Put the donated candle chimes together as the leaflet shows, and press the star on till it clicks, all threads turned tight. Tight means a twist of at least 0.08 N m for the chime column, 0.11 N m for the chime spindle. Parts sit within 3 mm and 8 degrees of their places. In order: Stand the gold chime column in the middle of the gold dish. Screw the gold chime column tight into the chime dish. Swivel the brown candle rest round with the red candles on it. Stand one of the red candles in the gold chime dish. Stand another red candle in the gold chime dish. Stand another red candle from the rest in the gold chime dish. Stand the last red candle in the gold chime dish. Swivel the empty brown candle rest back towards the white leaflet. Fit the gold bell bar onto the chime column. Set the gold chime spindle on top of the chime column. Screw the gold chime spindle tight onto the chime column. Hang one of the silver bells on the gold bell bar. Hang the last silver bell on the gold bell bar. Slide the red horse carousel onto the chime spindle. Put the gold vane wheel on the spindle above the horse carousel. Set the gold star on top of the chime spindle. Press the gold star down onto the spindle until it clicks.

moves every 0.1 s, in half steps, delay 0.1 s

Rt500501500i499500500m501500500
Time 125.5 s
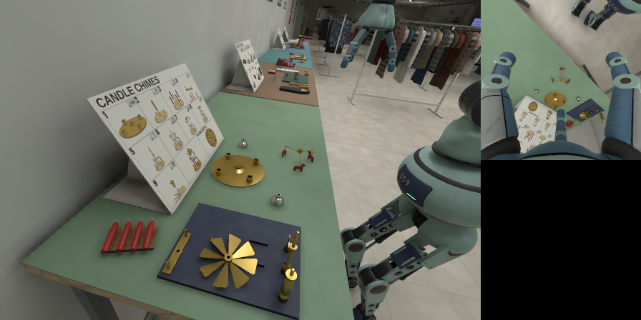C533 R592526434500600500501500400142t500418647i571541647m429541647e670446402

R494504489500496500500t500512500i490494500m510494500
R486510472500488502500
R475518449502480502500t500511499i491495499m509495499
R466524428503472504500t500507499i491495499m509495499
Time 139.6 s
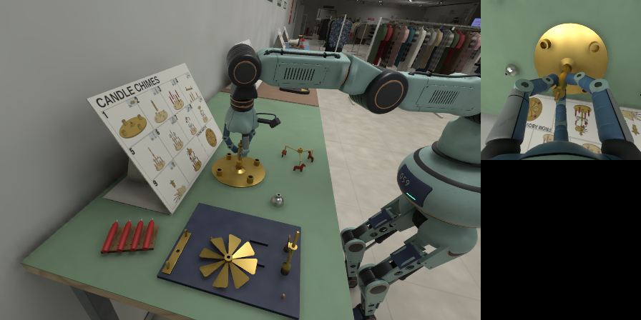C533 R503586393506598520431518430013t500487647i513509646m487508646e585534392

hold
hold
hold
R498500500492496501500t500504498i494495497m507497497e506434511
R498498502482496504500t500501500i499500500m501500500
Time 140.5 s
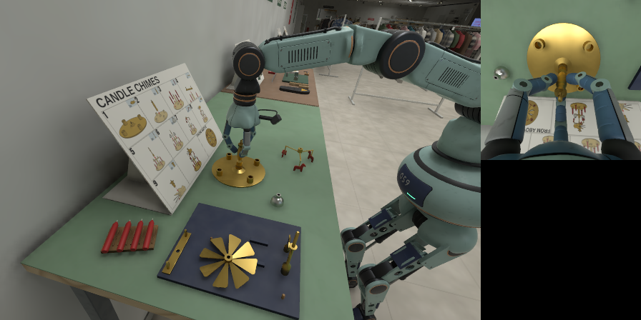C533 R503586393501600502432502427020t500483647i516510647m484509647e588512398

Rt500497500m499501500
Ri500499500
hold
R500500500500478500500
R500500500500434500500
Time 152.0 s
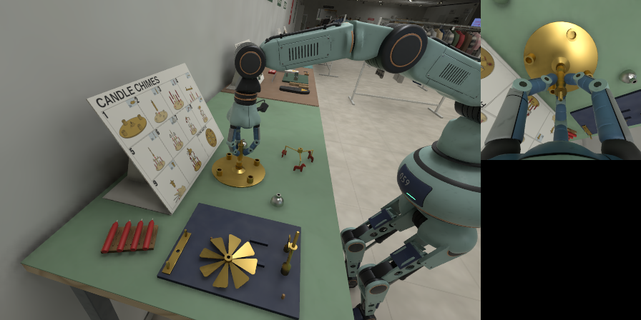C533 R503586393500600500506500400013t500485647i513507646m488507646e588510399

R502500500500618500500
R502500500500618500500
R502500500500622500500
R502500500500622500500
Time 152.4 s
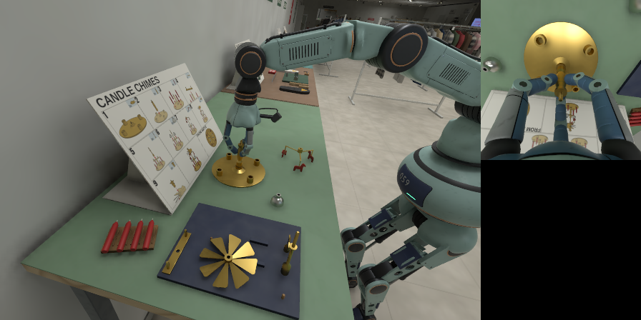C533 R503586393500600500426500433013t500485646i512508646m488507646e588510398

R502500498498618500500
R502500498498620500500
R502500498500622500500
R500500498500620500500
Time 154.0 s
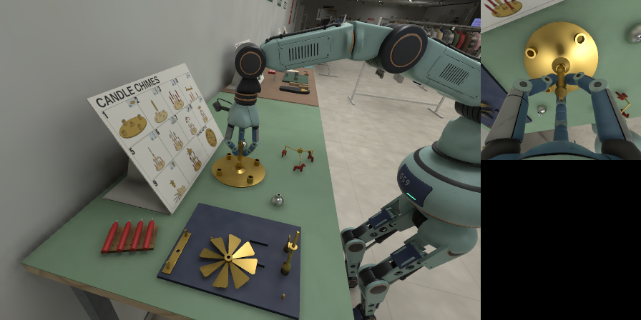C533 R503587393500600500591500541013t500486646i513508646m488507646e588511399

hold
hold
Rt500507497i492495496m508494496
Rt500503499i497498499m503498499
Rt500499500i501500500m499500500
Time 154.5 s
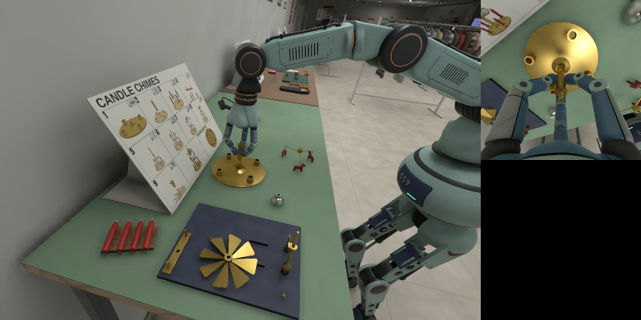C533 R503586393500600500596500529015t500485647i514508646m487507647e588511399

Rt500497500i503501500m497501500
Rt500496500i503502500m497502500
hold
Ri501501500m497502500
hold
R500500500500494500500i501500500
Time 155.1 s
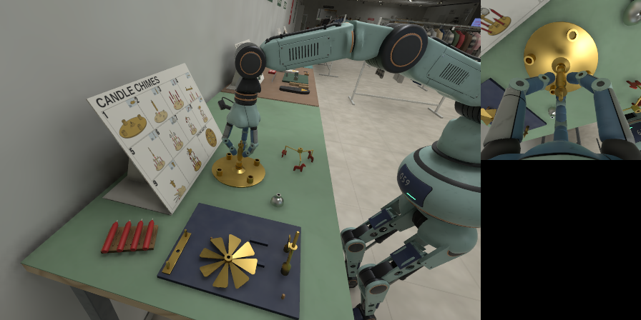C533 R503587393500600500596500529022t500481647i516510646m484509647e588511399

R500500500500458500500t500499500
R500500500500416500500
R500500500500394500500
R500500500500388500500
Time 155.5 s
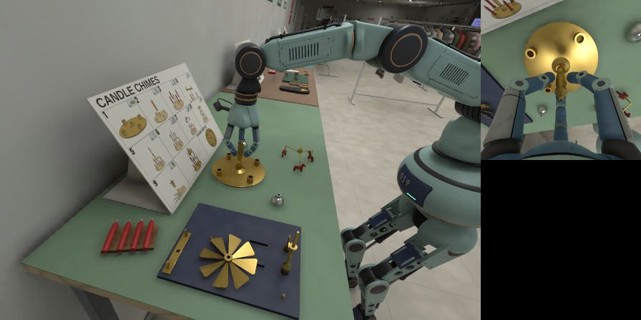C533 R503587393500600500576500565024t500480647i517510646m483510647e588511399

R500500500500388500500
R500500500500390500500
R500500500500390500500
R500500500500388500500
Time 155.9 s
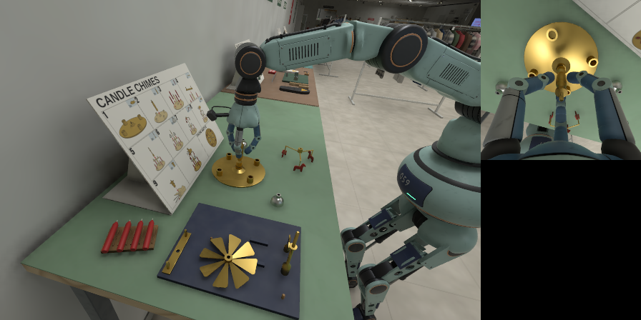C533 R503587393500600500503500600024t500480647i517510646m483510647e588511399

R500500500500388500500
R500500500500388500500
R500500500500390500500
R500500500500388500500
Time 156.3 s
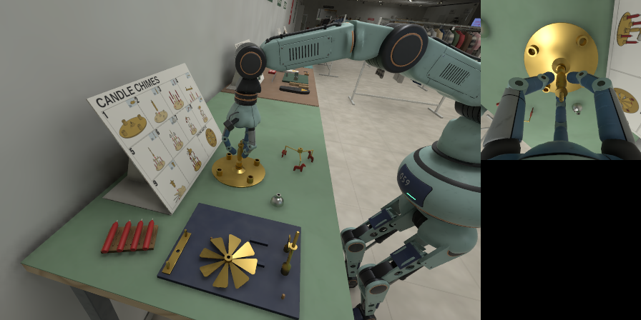C533 R503587393500600500428500569024t500480647i517510646m483510647e588510399

R500500500500388500500
R500500500500390500500
R500500500500390500500
R500500500500388500500
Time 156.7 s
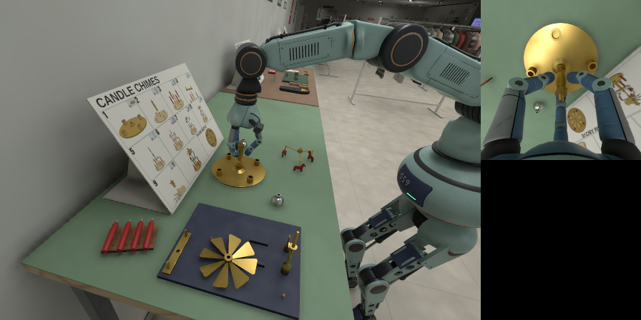C533 R503587393500600500400500493024t500480647i517510646m483510647e589510399

R500500500500390500500
R500500500500388500500
R500500500502390500500
R500500500502388500500
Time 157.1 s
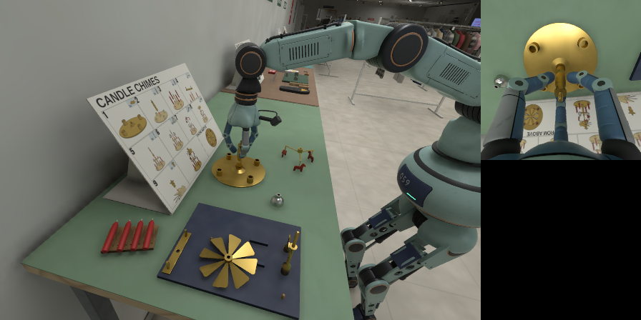C533 R503586393500600500438500422024t500480647i517510646m483510647e588510399

R500500500500388500500
R500500500500388500500
R500500500500390500500
R500500500500390500500
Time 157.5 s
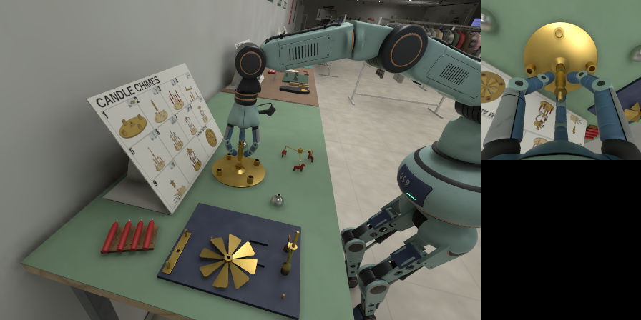C533 R503587393500600500506500400024t500480647i517510646m483510647e588511399

R500500500500388500500
R500500500500390500500
R500500500500390500500
R500500500500394500500
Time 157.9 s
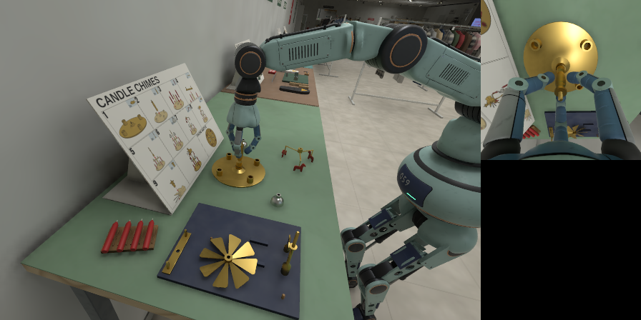C533 R503586393500600500578500437024t500480647i517510646m483510647e588511399

R500500500500430500500
R500500500500472500500
hold
hold
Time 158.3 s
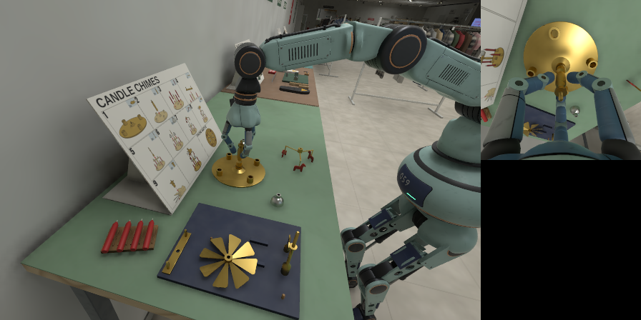C533 R503587393501600500599499485024t500480647i517510646m483510647e588511399

Rt500506500i496498500m504497500
hold
Rt500506500m505497500
Rt500501499i496498500m505497499
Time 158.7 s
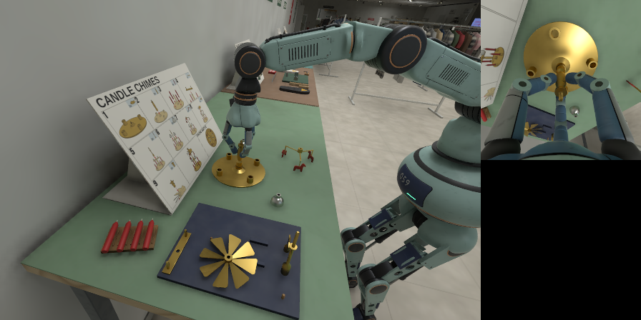C533 R503586393500600500599500485017t500484647i515508646m486508647e588511399

Ri500500501m505497500
Rt500505498i497498498m504498498
Rt500509497i493496496m507496496
Ri492495495m507496495
R500500500500506500500
R502500500500546500500m507496496
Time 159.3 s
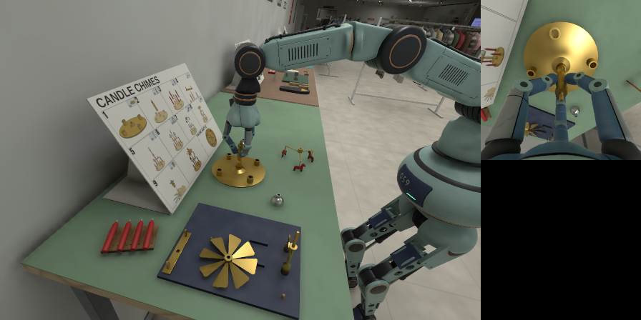C533 R503587393500600500598500483013t500486647i514508646m488507646e588511399

R502500500500592500500
R502500500500614500500i492495496m508495496
R502500500500620500500t500509496i491495495m509495495
R502500500500622500500t500510496i490494495m510494495
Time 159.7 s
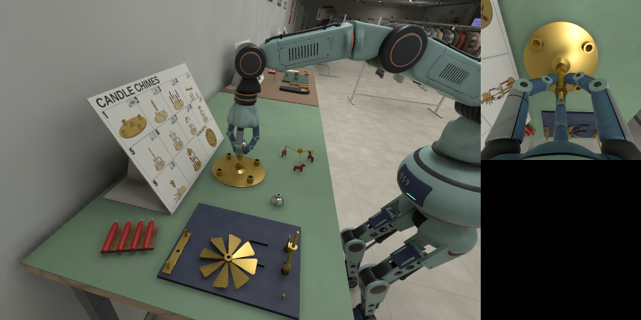C533 R503587393500600500567500426013t500485647i513507646m488507646e588511399

R502500500500620498500t500510495m510494494
R502500500500620498500
R502500500500620500500m511494494
R502500498500620500500
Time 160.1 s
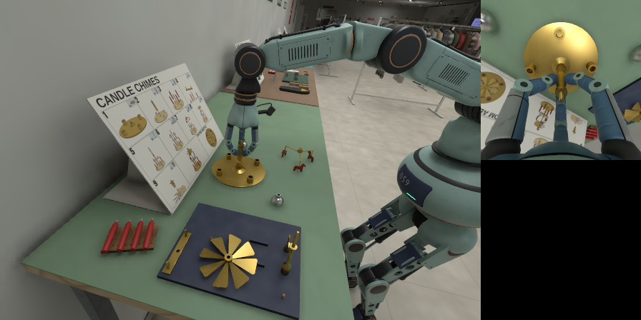C533 R503587393500600500474500403013t500486647i513508646m488507646e588511399

R502498498500622500500
R502500498500620500500
R502500498500622500500
R502498498500620500500
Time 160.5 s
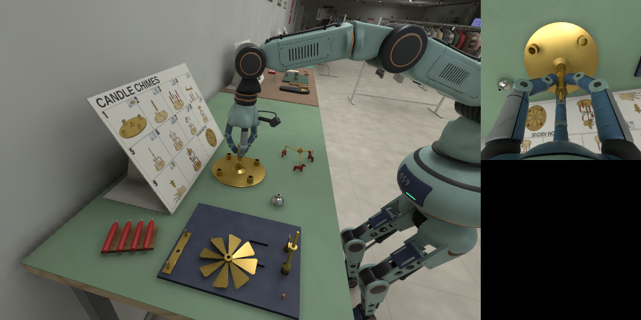C533 R503587393500600500408500461013t500486647i513508646m488507646e588511399

R500500498500618500500
R500500498500620500500
R500500498498620500500
R500500498500620500500
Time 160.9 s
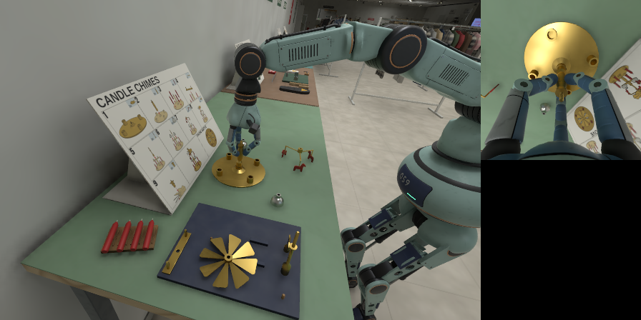C533 R503587393500600500412500547013t500486647i513508646m488507646e588511399

R500500498500620500500
R500500498500618500500t500509496i489493494m510492494
R500500500500622502500
R500500500500622500500
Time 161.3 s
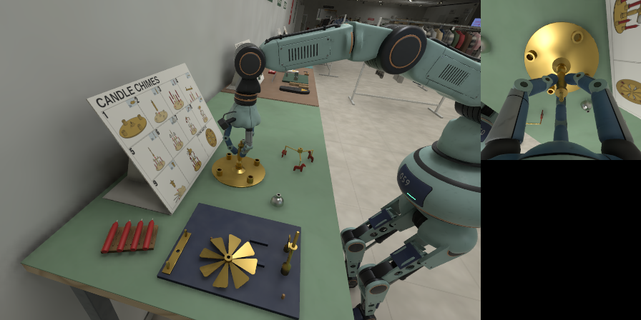C533 R503587393501600500471500596013t500486646i513508646m488507646e588511399

R500500500500618500500
R500500500500620500500
R500500500500618500500
R500500500500620500500
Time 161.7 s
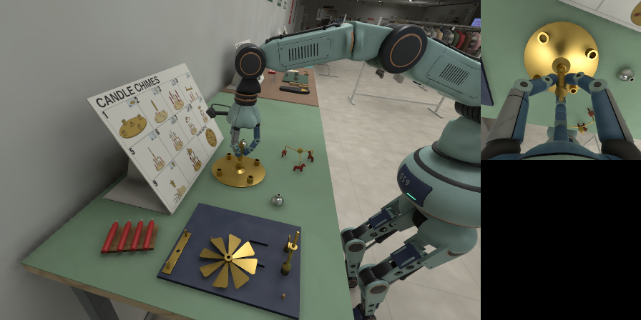C533 R503587393500600500557500582013t500486647i513508646m488507646e588511399

R500500500502614500500
R500500500502576500500
R500500500500530500500
hold
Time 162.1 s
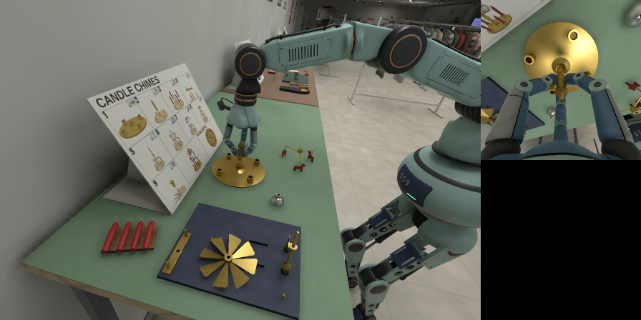C533 R503587393500600500595500530013t500486647i513508646m488507646e588511398

hold
Rt500507497i491494495m508495495
Rt500503499i497498498m503498498
Rt500499500i501500500m499500500
Rt500497500i503502500m497501500
Rt500495500i504502500m496502500
hold
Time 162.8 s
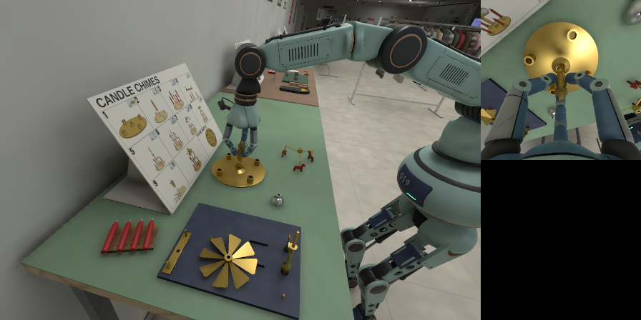C533 R503587393500600500596500529017t500483647i515509646m486508646e588511399

Ri501501500
Rm499501500
R500500500500494500500
R500500500500458500500
